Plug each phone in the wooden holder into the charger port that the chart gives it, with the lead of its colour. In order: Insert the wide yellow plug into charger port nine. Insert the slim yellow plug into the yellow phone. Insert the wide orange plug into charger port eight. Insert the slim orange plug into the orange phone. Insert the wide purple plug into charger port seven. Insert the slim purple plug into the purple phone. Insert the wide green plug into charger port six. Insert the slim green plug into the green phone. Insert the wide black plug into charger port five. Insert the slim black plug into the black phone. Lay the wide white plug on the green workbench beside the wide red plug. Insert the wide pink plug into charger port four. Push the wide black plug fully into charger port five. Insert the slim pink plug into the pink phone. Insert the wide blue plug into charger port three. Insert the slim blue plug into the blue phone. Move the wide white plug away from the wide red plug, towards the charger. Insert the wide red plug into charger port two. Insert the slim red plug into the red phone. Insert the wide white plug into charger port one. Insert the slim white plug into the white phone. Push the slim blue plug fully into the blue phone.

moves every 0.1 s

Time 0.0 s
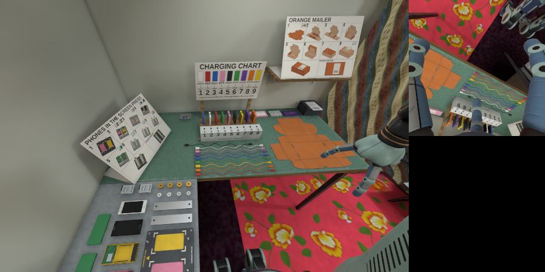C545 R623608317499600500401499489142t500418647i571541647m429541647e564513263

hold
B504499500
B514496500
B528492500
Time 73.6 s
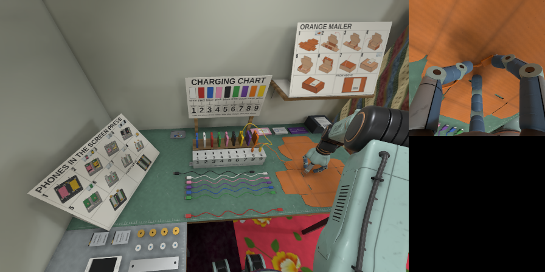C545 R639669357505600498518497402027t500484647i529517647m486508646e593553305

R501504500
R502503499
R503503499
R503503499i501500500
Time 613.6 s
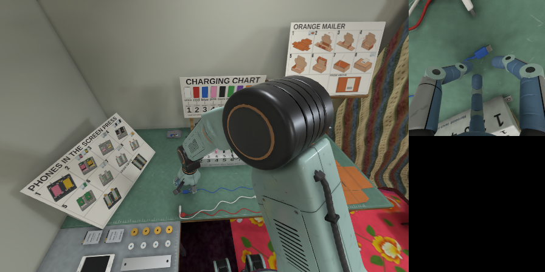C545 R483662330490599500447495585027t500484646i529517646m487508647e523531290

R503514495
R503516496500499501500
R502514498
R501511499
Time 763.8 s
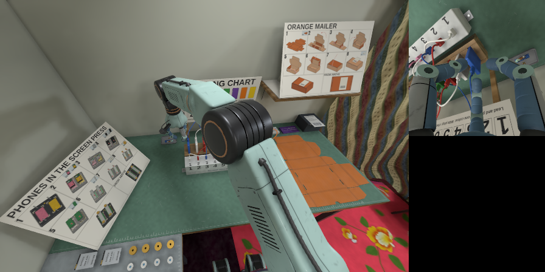C545 R472625373507600502445502583033t500475646i521512647m479512647e515548303

R500489449
R508493447499499500500
R515497448499497501500
R523501450498495501500
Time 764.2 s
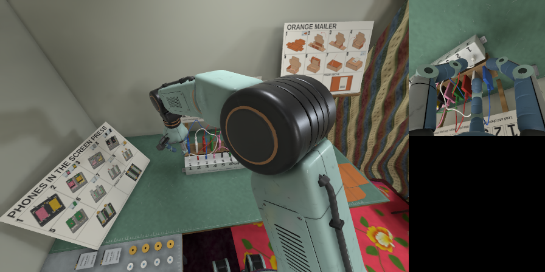C545 R477622351506600503442501582033t500475646i521512647m479512647e522530288

R530504453498494501500
R534506456498493501500
R536507458498493501500
R537508460498493501500
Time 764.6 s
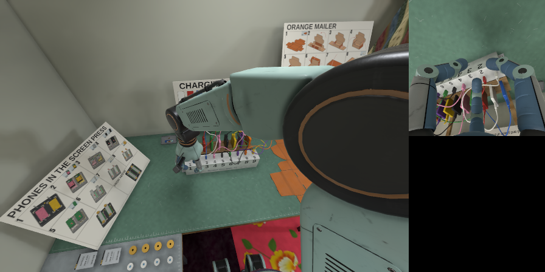C545 R491625331503600502434501575033t500475646i521512647m479512647e534518274

R540509462499493501500
R543512470499493500500
R547516481498493500500
R551519489498493501500
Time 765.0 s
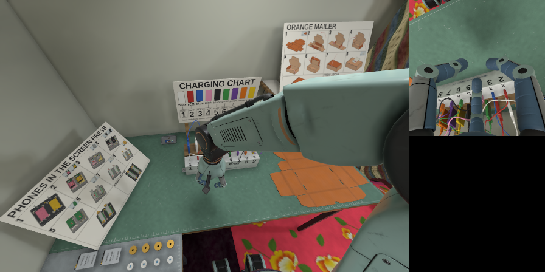C545 R511631320501600500426501567033t500475646i521512647m479512647e544513264

R552519493499493501500
R548518494500494500500
R540515495500495500500
R531512496
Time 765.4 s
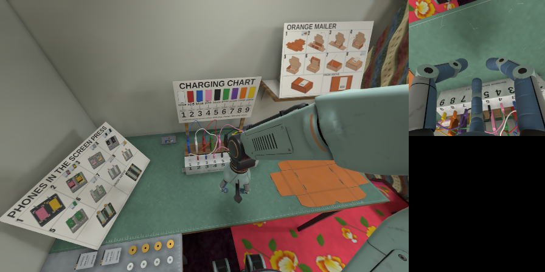C545 R529638317499600500421500561033t500475646i521512647m479512647e548512261

R522508498500499499500
R514505499
hold
hold
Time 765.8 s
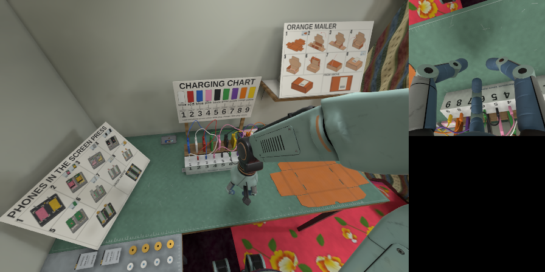C545 R535640316500600500420500561033t500475646i521512647m479512647e549512261

hold
hold
hold
hold
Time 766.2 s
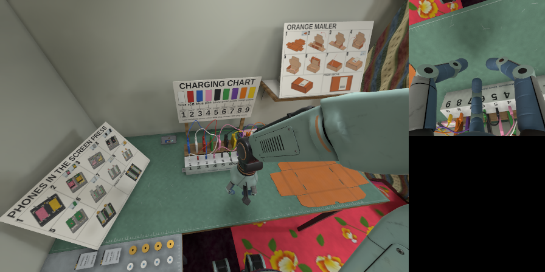C545 R535640316500600500421500561033t500475646i521512647m479512647e549512261

hold
hold
hold
hold
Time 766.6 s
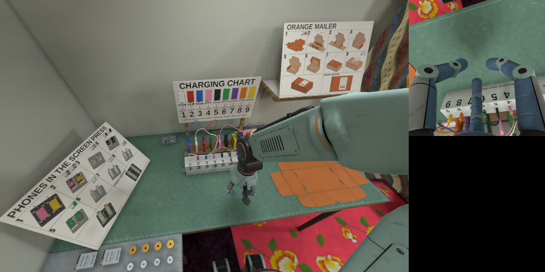C545 R535640316500600500421500561033t500475646i521512647m479512647e549512261

done
